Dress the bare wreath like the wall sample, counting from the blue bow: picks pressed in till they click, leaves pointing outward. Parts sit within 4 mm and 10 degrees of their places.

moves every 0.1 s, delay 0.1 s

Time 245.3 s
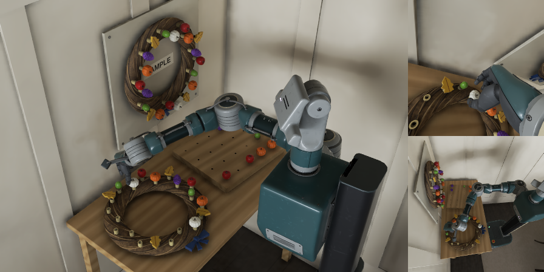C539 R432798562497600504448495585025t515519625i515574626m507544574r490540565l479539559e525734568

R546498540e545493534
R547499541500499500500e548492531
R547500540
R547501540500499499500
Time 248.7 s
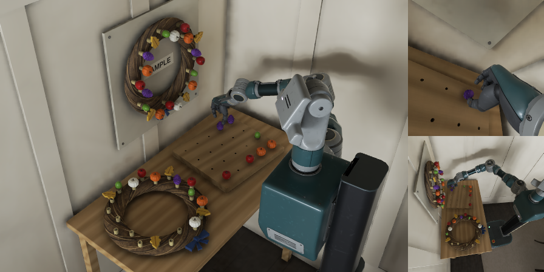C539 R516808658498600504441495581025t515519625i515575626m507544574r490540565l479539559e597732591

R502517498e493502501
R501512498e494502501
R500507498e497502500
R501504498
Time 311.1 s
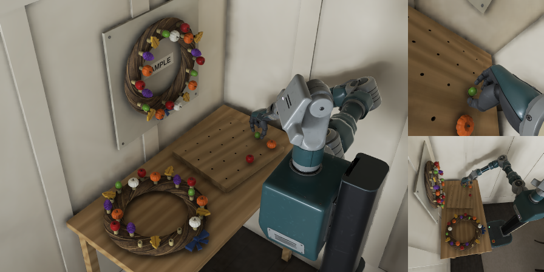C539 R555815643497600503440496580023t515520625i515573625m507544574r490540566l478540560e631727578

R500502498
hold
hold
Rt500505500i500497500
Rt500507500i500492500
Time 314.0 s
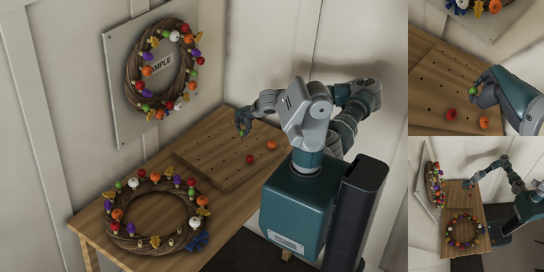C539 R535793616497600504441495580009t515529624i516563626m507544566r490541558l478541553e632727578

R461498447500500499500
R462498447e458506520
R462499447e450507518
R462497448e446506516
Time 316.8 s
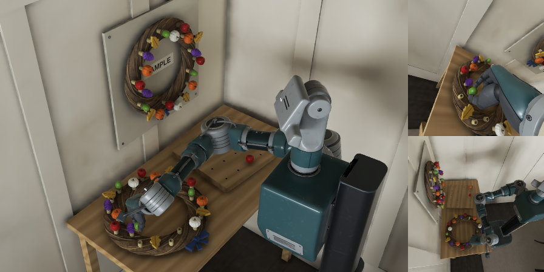C539 R448794502497600503441496581009t517529625i516562625m507544566r490542558l478541553e513745549

hold
hold
R501501500
hold
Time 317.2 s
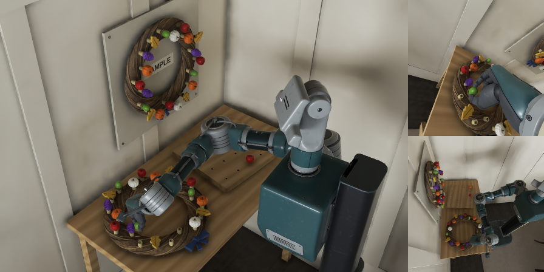C539 R448794502497600503441496580009t515529624i516562625m507544566r490542558l478541553e513745549

R501502500
hold
hold
hold
R500510499
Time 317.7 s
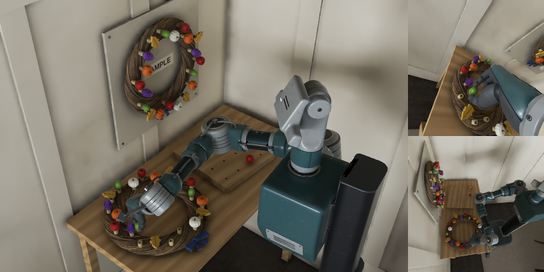C539 R448794502497600503441496580009t515529624i516562625m507544566r490542558l478541553e513746549

R500520499501500499500
R500524499
R500521499
R501517499
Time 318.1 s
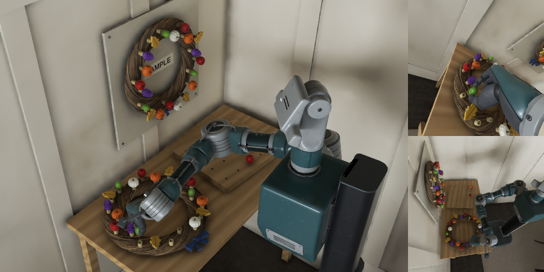C539 R448800502498600504441496580009t515529624i516562625m507544566r490542558l478541553e513749548

R501513499
R501510499
R500508499
hold
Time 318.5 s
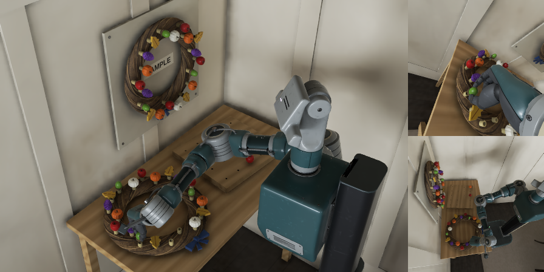C539 R448806502498600504441496580009t515529624i516562625m507544566r490542558l478541553e514752547

R501503499t502507499i501493498
hold
R501501500
Rt500505499i500495499
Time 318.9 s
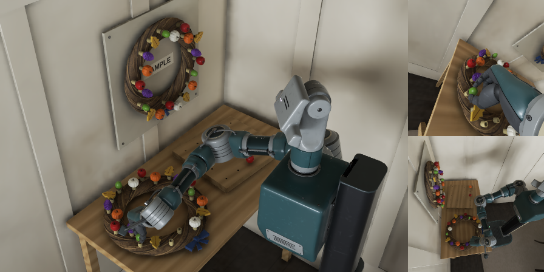C539 R448807502498600504441495580009t516529625i516562625m507544566r490542558l478541553e514753547

R501503499t500502500i500498500e499496501
R501505499t499500500i500501500
R500505499t499499500i500501500
R500503499t500498500i500502500
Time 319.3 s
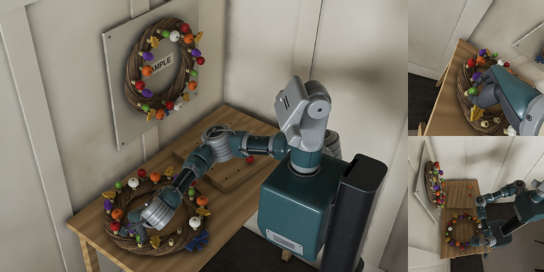C539 R448808502498600504441495580010t516528625i515563626m507544566r490542558l478541553e514752547

Rt500497500i500502500
R501499499t500494500i500507500m500500501r500500501l500500501
R501492499t500493500i500508500m500499503r500500502l500499503
R502485497t500495500m500498504l500499504
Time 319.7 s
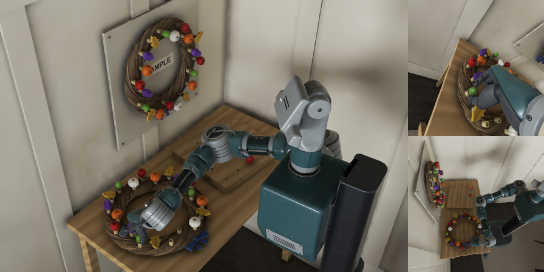C539 R448809502498600504441495580015t516525625i515566626m507544566r490542559l478541553e514753547

R504483494m499500506r500500502l501499504
R507486491m499501505r500500502l501499503
R508493489m500501504
R508499489r500500502l500500502
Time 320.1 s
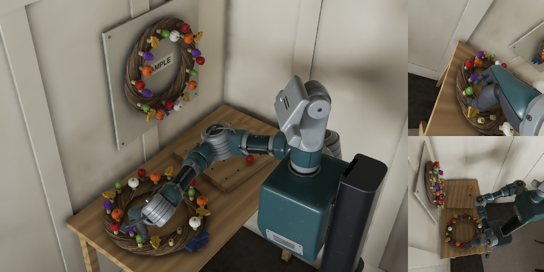C539 R450802500498600504441495580023t516520625i515573626m506543572r490542561l479539558e513750547

R506505492t499500499r500500502
R504508496r500500502
R502510498r500500502
R501510499
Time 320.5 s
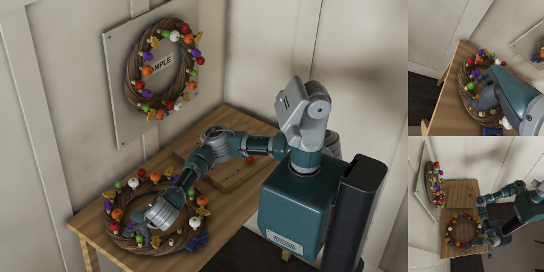C539 R452803497498600504441495580023t515520624i515573626m507543574r490541564l478539560e513752545

R501510499r500499501e500499500
R501512499r500499501
hold
Ri500499500
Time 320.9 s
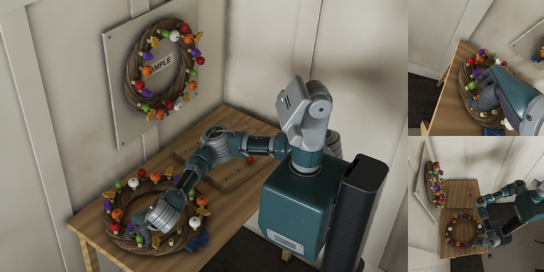C539 R452804497496600505441494580024t515520624i515574625m507543574r490541565l478539560e513752545

hold
hold
R501498500t500494500i501506500
R501488501i501507500
R505483509i500507500
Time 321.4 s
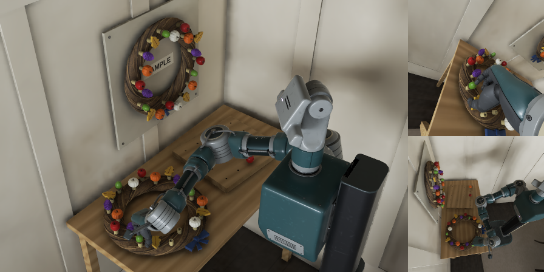C539 R452804497497600505441494580025t515519624i515575625m507543574r490540566l478539560e513752545

R513486517i500502500
R521491530e518491534
R528494541i500499500e527491543
R532495550e535490548
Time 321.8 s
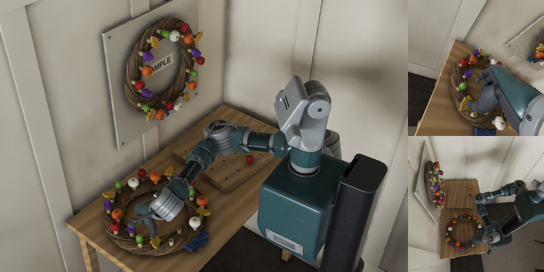C539 R456799504498600504441495580033t515514624i515581625m507543574r490540566l478539560e517749553

R535496552e542489549
R536498552e547490546
R535499552e552489543
R535499552e557490539
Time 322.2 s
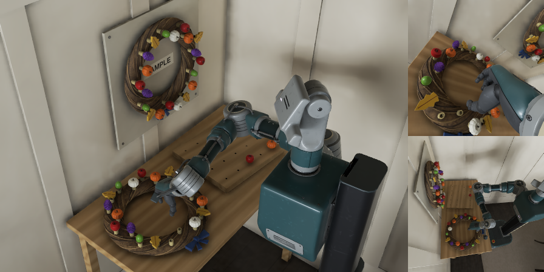C539 R471797526497600504441495580033t515514624i515580625m507543574r490540566l478539560e534745573

R535499551e561488535
R537500550500500500500e565488529
R538500550e569486524
R539500549e571484518
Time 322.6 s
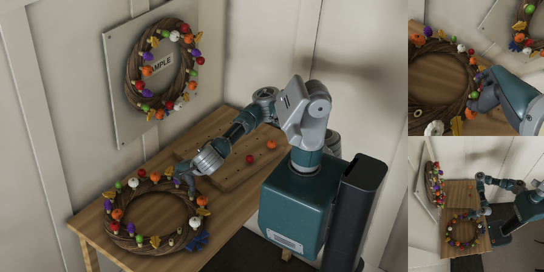C539 R486796548497600504441495580033t515514624i515580625m507543574r490540566l478539560e559741587

R540500548e573484511
R540500547e573485504
R542501547500500500500
R543501546
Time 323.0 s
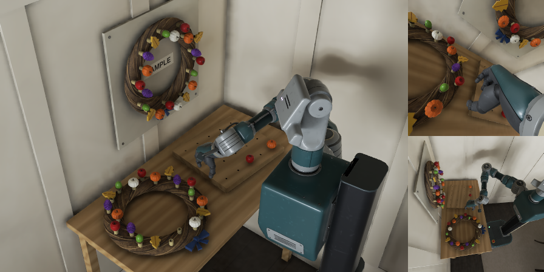C539 R503796569498600504441495580033t515514624i515580625m507543574r490540566l478539560e589736592

R544501544
R544501543
R545501543
R546501542
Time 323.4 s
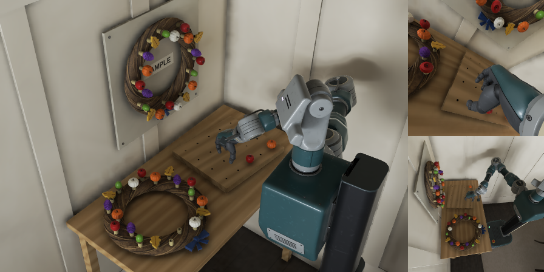C539 R522796589498600504440496580033t515514624i515580625m507543574r490540566l478539560e618731585

R547502542
R548503541e542489472
R548503541e537491472
R547503541500500501500e529492475
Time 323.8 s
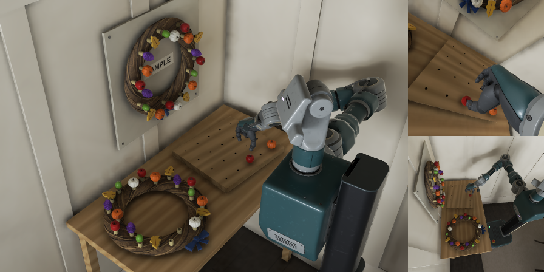C539 R542797607498600504440496580033t515514624i515580625m507543574r490540566l478539560e637725574

R546504540e522492479
R542506536
R535507529
R522508519
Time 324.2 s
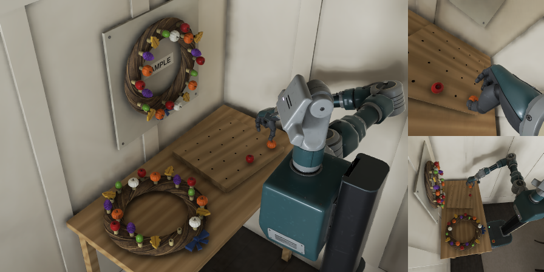C539 R561799624498600503440496580033t515514624i515580625m507543574r490540566l478539560e646722565

R512510510
R505511503
R501509500
R499507499
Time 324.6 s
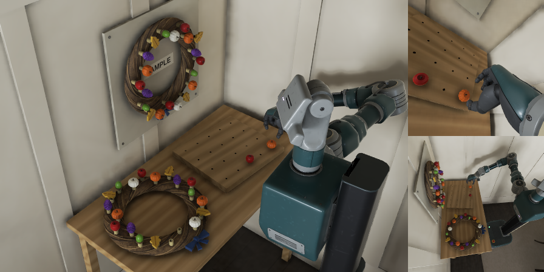C539 R568803630498600503440496580033t515514624i515580625m507543574r490540566l478539560e647721565

hold
R500502498
hold
hold
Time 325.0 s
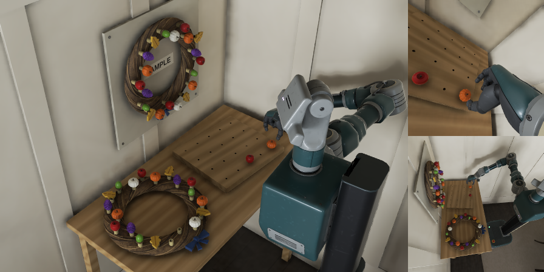C539 R568804630498600504440496580033t515514624i515580625m507543574r490540566l478539560e646722566

R499501499
R499502499
R499509498
R500516498500501500500
R501520498
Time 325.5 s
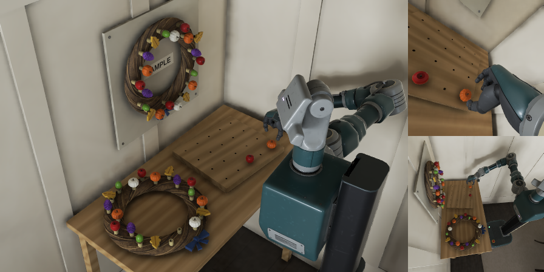C539 R568806630498600504440496580033t515514624i515580625m507543574r490540566l478539560e646722566

R501520498
R500518497
R500514497
R500510498501501501500
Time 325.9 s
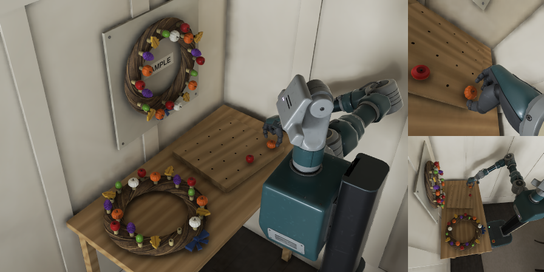C539 R568814630498600503441496580033t515514624i515580625m507543574r490540566l478539560e643723568

R500508498
R499504498500500500500
hold
R500501499
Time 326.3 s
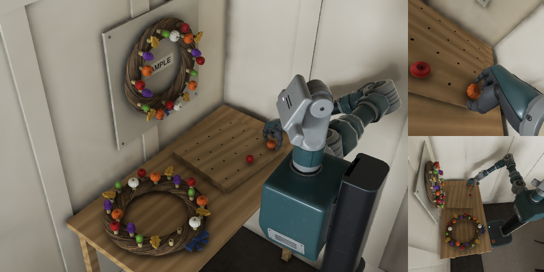C539 R568817630497600504441495581033t515514624i515580625m507543574r490540566l478539560e643724569

hold
Rt500503500i500497500
Rt500508500i500492500
Rt500501500i500498500
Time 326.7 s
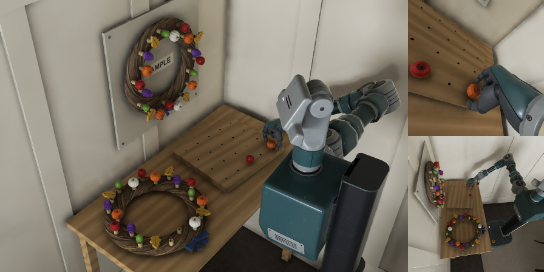C539 R568817630497600504441496581031t515515624i515579625m507543574r490540566l478539560e642724569

Rt500505500i500495500m500500499r500500499l501500499
Rt500500501i500498500m500500501r500500501l501500500
Rt500503500i500495500
Rt500504500i500495500r500500501
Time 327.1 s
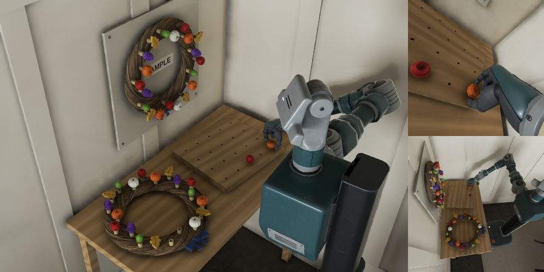C539 R568817630497600504441496581024t515519624i515573625m507543574r490540566l479539559e642724569

Rt500505500
Rt500501500i500499500
Rt501505499i501495499m500500498r500500498l500500499
Rt501506499i501493499m500500497r500500497l500500497
Rt501507499i501492499m500500497
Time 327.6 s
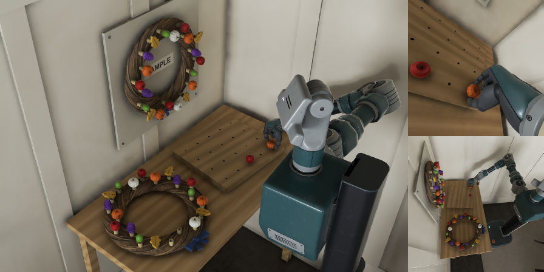C539 R568817630497600504441495581021t515521624i515571625m507543574r490540566l479539559e642724569

Rt500507499m500500497r500500497
Rm500500497r500500497l500500498
Rm500500497l501500498
Rm500500497r500500497l501501498
hold
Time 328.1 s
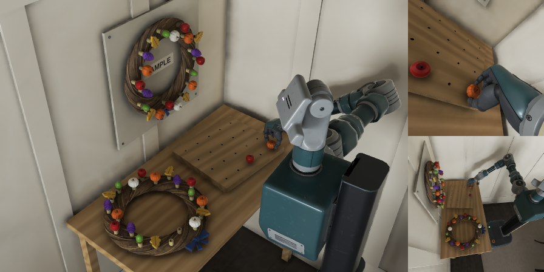C539 R568817630497600504441495581020t515521624i515570626m507543568r490540561l479540555e642724569

R499501498m500500497r500501498l500501498
R499501497
hold
Rm500501499r499501499
hold
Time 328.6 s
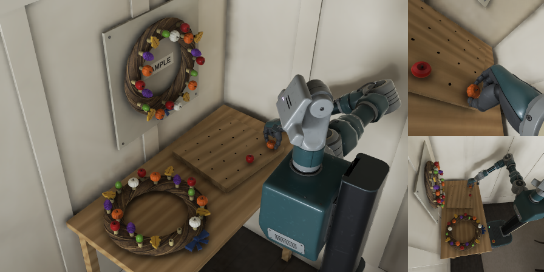C539 R568817629497600504441495581020t515521624i515571626m507543565r490541559l479541553e642724569

hold
R500493498
R500483498
R499472497
R496465496e512495488
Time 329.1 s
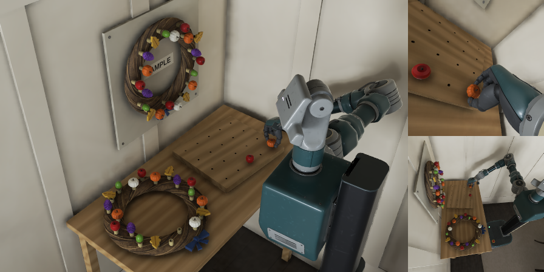C539 R568813629497600504441495581021t515521624i515571626m507544565r490542558l479541553e644723568

R484465488
R470470479
R457479470
R449485466
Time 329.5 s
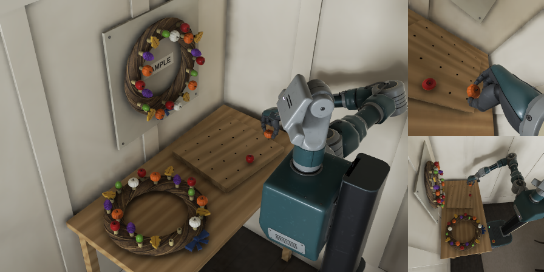C539 R562799625497600504441495581021t515521624i515570626m507544565r490542558l479541553e646722565

R446490464
R446493463
R446496462
R447497461
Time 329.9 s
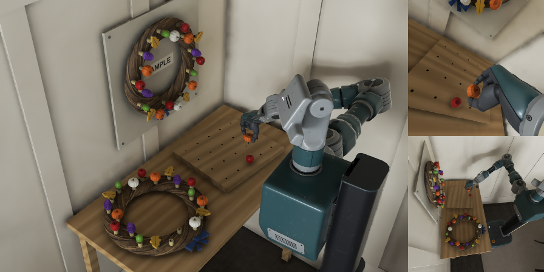C539 R540794611497600504441495581021t515521624i515570626m507544565r490542558l479541553e636725575

R448498459500499499500
R450498457
R453499454e444509520
R456499452e441507516
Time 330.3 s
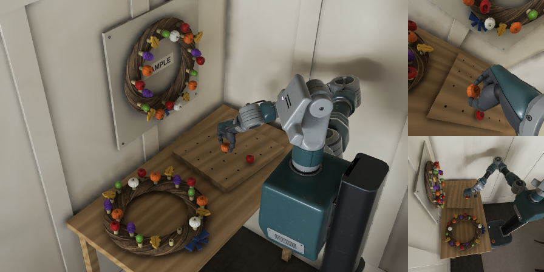C539 R517792594497600504441496580021t515521624i515570626m507544565r490542558l479541553e615731586

R459498449e437506511
R463499447e437507506
R466499445e435509500
R469499443e433508494
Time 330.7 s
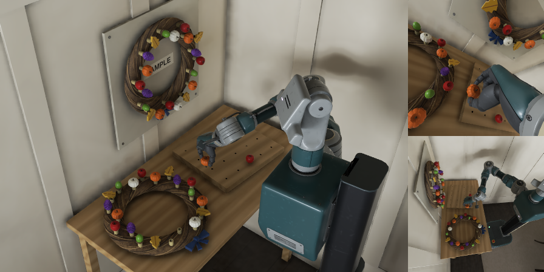C539 R499791573497600504441495580021t515521624i515570626m507544565r490542558l479541553e589734592

R472500440t502507499
R475500439
R477501438e435509477
R479501438e437508471
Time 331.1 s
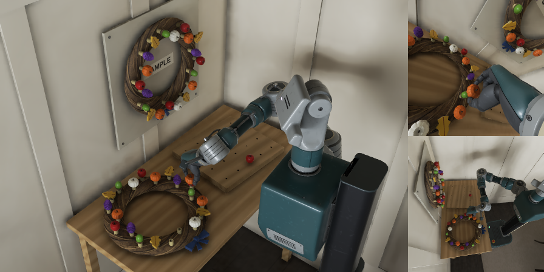C539 R487791548497600504441495581021t516521624i515570626m507544565r490542558l479541553e560739588

R480501437e436496465
R481501437e436480459
R481502441e442472457
R483503448500500499500e454482458
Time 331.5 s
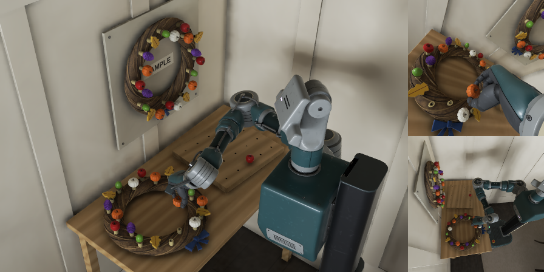C539 R478791522497600504441495581021t516521624i515570626m507544565r490542558l479541553e533738574

R488505461e468487466
R493506474500500500500e480489477
R497507488e490493487
R500508496e497499495
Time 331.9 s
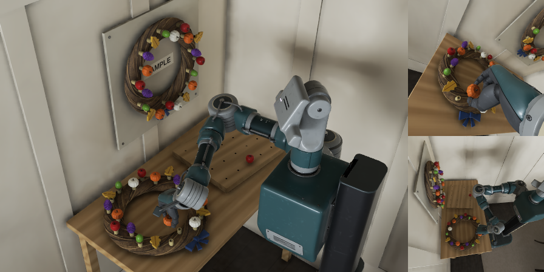C539 R472793505498600504441495581021t516521624i515570626m507544565r490542558l479541553e517732559

R501507499t499507499
R500504499
hold
hold
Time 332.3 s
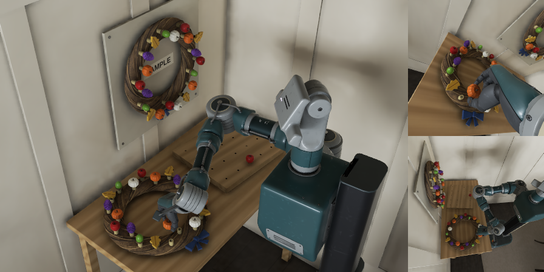C539 R472795504497600504441495581021t515521624i515570626m507544565r490542558l479541553e517732558

hold
hold
R502511499
R503520498
R504523498
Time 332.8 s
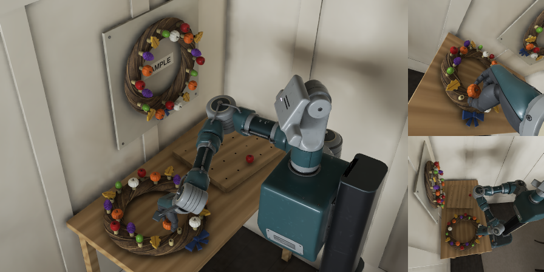C539 R472797504497600504441495581021t515521624i515570626m507544565r490542558l479541553e517733558

R502520498
R502517498e499504498
R501513498
R500510499
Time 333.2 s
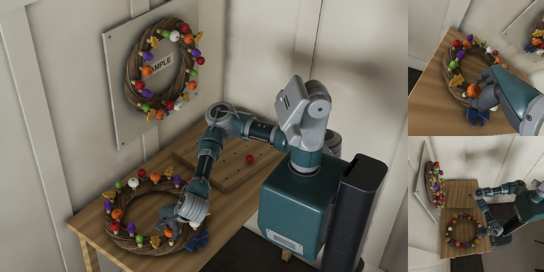C539 R473805504497600504441495581021t515521624i515570626m507544565r490542558l479541553e517738557

R500508499
hold
hold
hold
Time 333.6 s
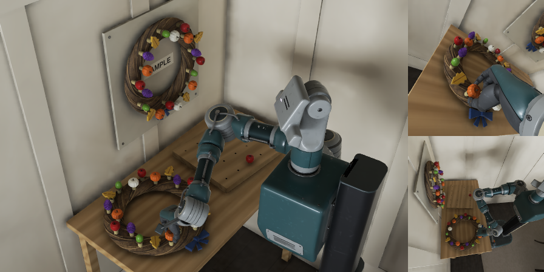C539 R473808504497600504441495581021t515521624i515570626m507544565r490542558l479541553e517740557

hold
R501504499t501505499i500495499
R501506499t500502500i500498500
R500506499t500499500i500501500
Rt500498500
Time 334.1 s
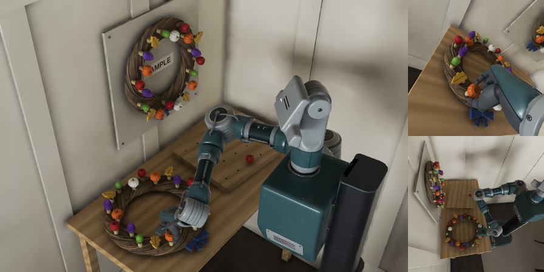C539 R473809504497600504441495580021t515521625i515571626m507544565r490542558l479541553e517740557

Rt500498500i501502500
R501499499t500497500i500502500
R502493498t500495500i500506500m500500501r500500501l500500501
R503487496t500494500i500507500m500499505r500500502l500500503
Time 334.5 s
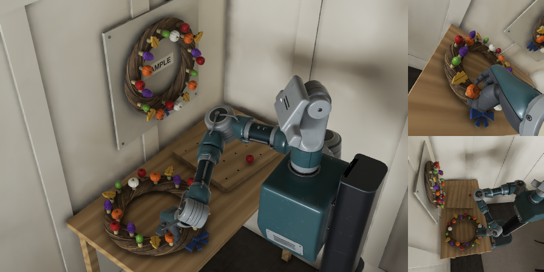C539 R473809504497600504441495580025t515518625i515573626m507544565r490542558l479541553e517741556

R506485492t500496500m500500506
R508486488m499500506r500500502l500500503
R510492486m499500505r500500502
R510499486r500500502l500500502e494498491
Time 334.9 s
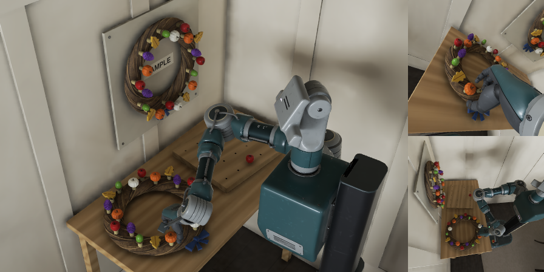C539 R476803500497600504441495581033t515514625i516580626m506544571r490541561l478541556e516739556

R507506490r500500502
R504509494r500500502
R502510498r500500502l501499501
R501509499
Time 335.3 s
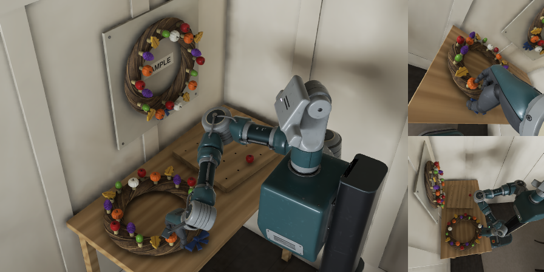C539 R478805497497600504441495581033t515513625i516580626m506544574r490541564l478540558e514740553

R501510499i499500500r500500501
R501511499r500499501l500499501
R501511499
Rr500499501
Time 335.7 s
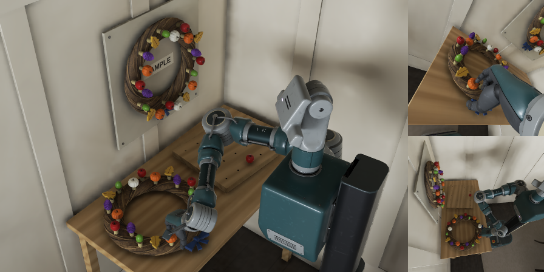C539 R478806497495600505441493580033t515513625i514580625m506544574r490541565l478539559e514741552

Ri501500500
hold
R502508499t500503500i501497501
R501498499t501506500i501495501
R501488501t501518497i502483498m500500498r500501498l501501498
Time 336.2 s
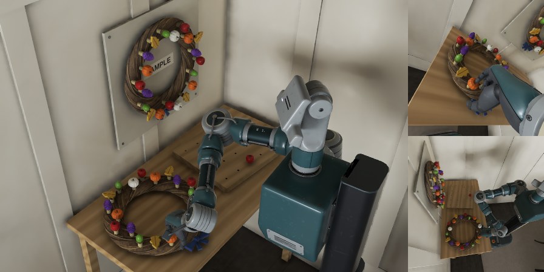C539 R478806497496600505441493580032t515514625i515580625m506544574r490540566l478539560e514741552

R504484510t502530492i503470492m501500497r500500497
R509485521t500497500i500503500m500500501r500500501l501500500e513483522
R515490537m500500502r500500502e524481535
R520494549t499481504i498518504r500500502e533470543
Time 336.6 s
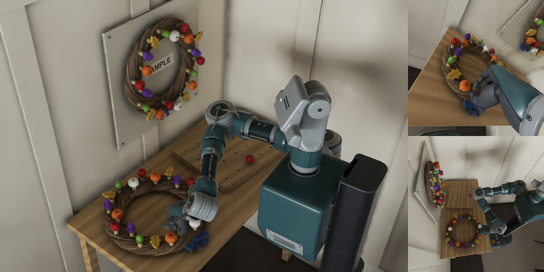C539 R480800503497600504441495580009t516530622i516565623m506543573r490540565l479539559e517737557

R523496557e542466547
R524496560e552472546
R525498559
R526498559
